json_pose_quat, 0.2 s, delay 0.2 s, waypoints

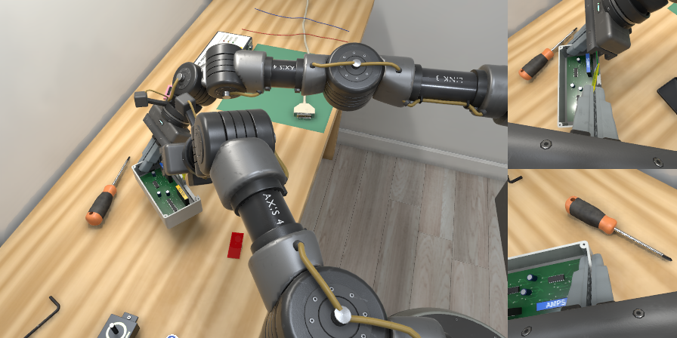R 843 -95 78, 47 51 -72, 74 -67 1, 2. L 718 -37 176, 52 -44 -73, -80 -55 -24, 1. Camera 458 441 747, 17 -64 -75, -97 -24 -1
{"right": {"position": [0.843, -0.095, 0.078], "rotation": [0.147, -0.846, -0.377, -0.346], "gripper": 0.002}, "left": {"position": [0.718, -0.037, 0.176], "rotation": [0.063, 0.804, -0.469, 0.360], "gripper": 0.001}}

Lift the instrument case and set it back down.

{"right": {"position": [0.844, -0.089, 0.106], "rotation": [0.140, -0.846, -0.385, -0.340], "gripper": 0.000}, "left": {"position": [0.718, -0.037, 0.172], "rotation": [0.099, 0.877, -0.376, 0.282], "gripper": 0.000}}
